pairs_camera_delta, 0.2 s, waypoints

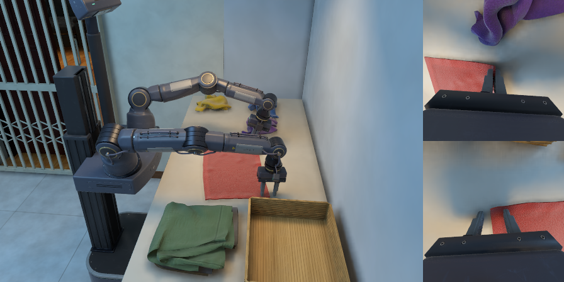R 238 217 1480, -6 86 51, -100 -2 -8, 41. L 212 -16 1816, -28 76 58, 95 30 7, 3. Base. Camera 973, -1 -85 -52

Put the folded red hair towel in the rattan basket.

R: position x=+0 y=+2 z=+2 rotation rx=+0.1 ry=+0.0 rz=+0.1 grip=-7 | L: position x=+0 y=+0 z=+0 rotation rx=+0.0 ry=-0.1 rz=+0.1 grip=-3 | base forward=+0 left=+0 turn_left=+0.0
